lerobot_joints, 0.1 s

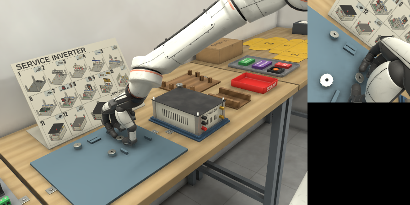R joints -22 24 101 -47 31 51, 698 208 -1, 0 0 -100, 99 -11 0, 19, tips 24 38 155, 24 95 157, 9 62 106, -14 57 94, -30 55 85. Torso joints 425. Base. Camera 58 753 512, 60 -68 -42, -77 -64 -7
{"j1.pos": -21.8, "j2.pos": 24.4, "j3.pos": 100.5, "j4.pos": -47.1, "j5.pos": 31.0, "j6.pos": 51.0, "grip.pos": 14, "thumb_x.pos": 24.1, "thumb_y.pos": 37.9, "thumb_z.pos": 155.0, "index_x.pos": 24.3, "index_y.pos": 94.9, "index_z.pos": 156.7, "middle_x.pos": 9.0, "middle_y.pos": 61.9, "middle_z.pos": 105.5, "ring_x.pos": -13.9, "ring_y.pos": 57.4, "ring_z.pos": 93.9, "little_x.pos": -29.9, "little_y.pos": 55.0, "little_z.pos": 85.0, "t1.pos": 424.7, "forward.pos": 0.0, "left.pos": 0.0, "turn_left.pos": 0.0}

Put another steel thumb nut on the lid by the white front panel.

{"j1.pos": -21.8, "j2.pos": 24.4, "j3.pos": 100.6, "j4.pos": -47.1, "j5.pos": 30.9, "j6.pos": 51.1, "grip.pos": 13, "thumb_x.pos": 24.1, "thumb_y.pos": 40.8, "thumb_z.pos": 155.0, "index_x.pos": 24.3, "index_y.pos": 92.4, "index_z.pos": 156.8, "middle_x.pos": 9.0, "middle_y.pos": 61.9, "middle_z.pos": 105.7, "ring_x.pos": -13.9, "ring_y.pos": 57.5, "ring_z.pos": 94.1, "little_x.pos": -29.5, "little_y.pos": 55.0, "little_z.pos": 85.0, "t1.pos": 424.6, "forward.pos": 0.0, "left.pos": 0.0, "turn_left.pos": 0.0}
